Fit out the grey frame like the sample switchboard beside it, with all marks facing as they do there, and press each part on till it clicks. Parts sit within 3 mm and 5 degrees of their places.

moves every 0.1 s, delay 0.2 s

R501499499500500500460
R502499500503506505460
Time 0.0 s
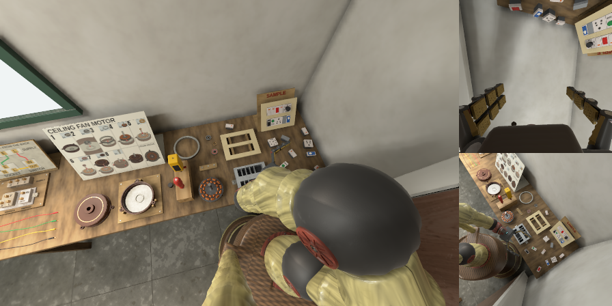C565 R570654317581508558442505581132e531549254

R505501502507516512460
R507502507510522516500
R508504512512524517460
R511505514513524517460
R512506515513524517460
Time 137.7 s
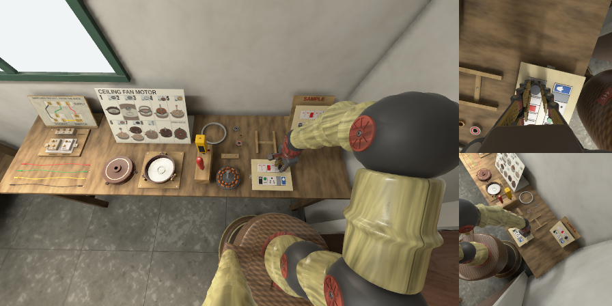C565 R563709327505600501524500403022e554548276

hold
hold
hold
hold
R500496499500500500540
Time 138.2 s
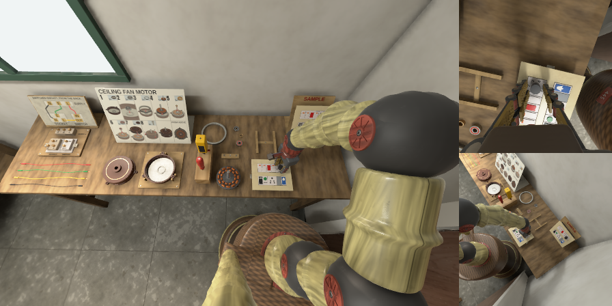C565 R563709327505600501524499403035e554548276

R500492499500500500540
R500485499502500500540
R500478499504500500540
R499470503506499499540
R497464509508499499540
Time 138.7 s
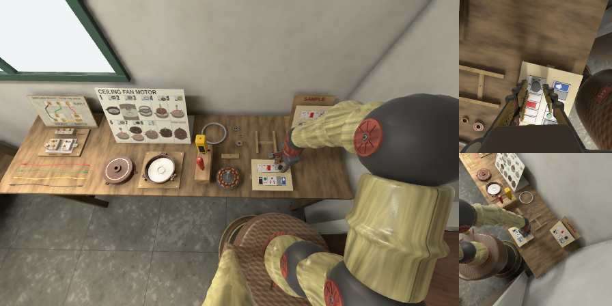C565 R563705327505600502524500403036e554546273

R494459519510498499540
R490457528511496499540
R485457535512495499540
R482460539511495499540
R480464540509494500540
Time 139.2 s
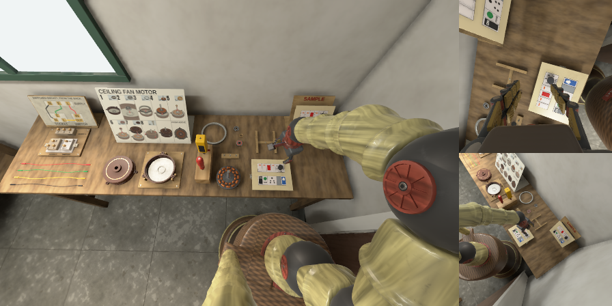C565 R559684338507598521529518406076e551538257

R479469538508494501540
R484479527506496501534
R493490511
R499497500
R501498498501500500500
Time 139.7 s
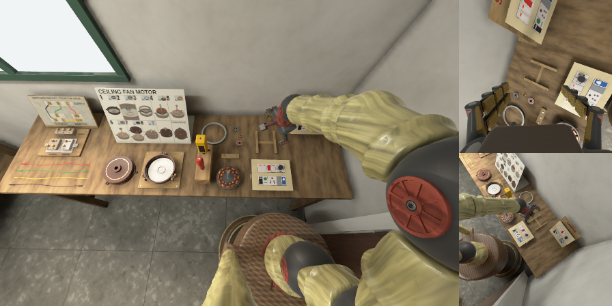C565 R550669356505594535537531412120e549535253

hold
hold
hold
hold
hold
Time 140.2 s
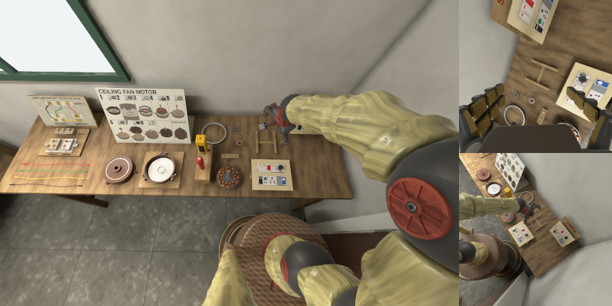C565 R550668356505593535537531412132e549535253

hold
hold
hold
hold
hold
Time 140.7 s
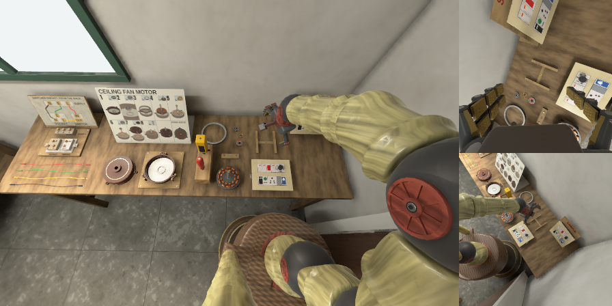C565 R550668356505593535537531412132e549535253

hold
hold
hold
hold
hold
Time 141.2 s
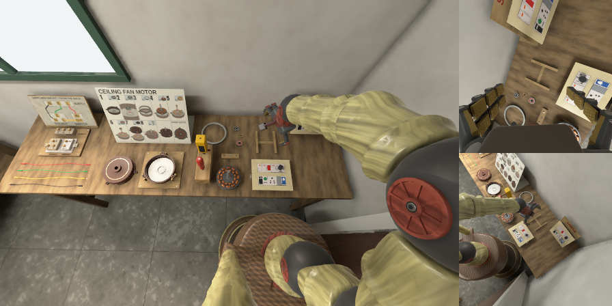C565 R550668356505593535537531412132e549535253

done
